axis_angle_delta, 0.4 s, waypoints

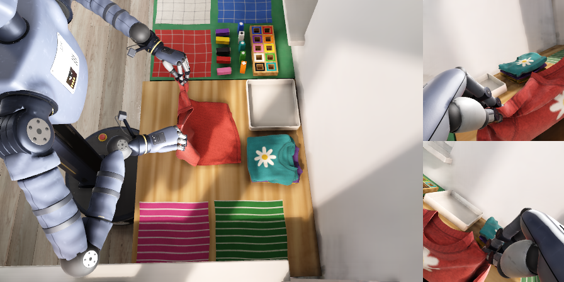R 403 -101 944, 42 22 -88, 87 20 46, 0, tips 13 47 122, 23 51 126, 3 46 125, -13 47 122, -28 49 110. L 403 138 910, 29 -51 -81, -86 23 -46, 0, tips 14 -44 125, 23 -52 126, 2 -52 127, -13 -47 122, -28 -49 109. Base. Camera 487 -534 1985, 2 37 -93, 100 -3 1

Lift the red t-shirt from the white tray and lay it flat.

right position: -11.5 -0.8 -10.5; rotation: 0.09 0.86 0.50 6.5; thumb: 0.7 2.6 -1.4; index: -0.4 -2.1 -1.0; middle: 0.2 -0.8 -0.5; ring: 0.0 0.0 0.0; little: 0.0 0.0 0.0
left position: -9.0 -1.0 -8.7; rotation: 0.79 0.52 0.33 5.6; thumb: 0.6 -3.6 -1.8; index: -0.5 2.1 -1.0; middle: 0.3 1.3 -0.7; ring: 0.0 0.0 0.0; little: 0.0 -0.1 0.0
